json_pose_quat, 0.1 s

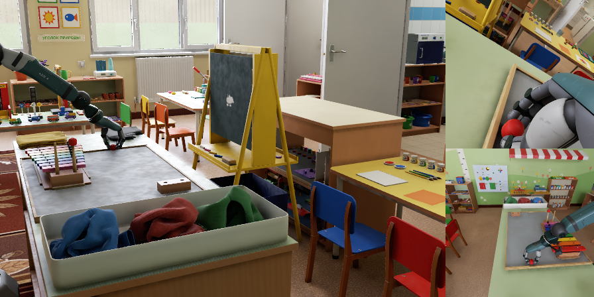R 44 705 35, -14 3 -99, 21 98 0, 18, tips 16 30 124, 24 63 125, 6 63 125. Base. Camera 2055 282 534, -88 41 -25, 42 91 0
{"arm": {"position": [0.044, 0.705, 0.035], "rotation": [0.069, -0.107, -0.992, -0.007], "gripper": 0.018, "thumb": [0.016, 0.030, 0.124], "index": [0.024, 0.063, 0.125], "middle": [0.006, 0.063, 0.125]}, "base": [0.000, 0.000, 0.000]}

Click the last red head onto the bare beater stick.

{"arm": {"position": [0.070, 0.686, 0.062], "rotation": [0.072, -0.126, -0.989, -0.009], "gripper": 0.003, "thumb": [0.017, 0.047, 0.119], "index": [0.023, 0.055, 0.122], "middle": [0.006, 0.055, 0.122]}}
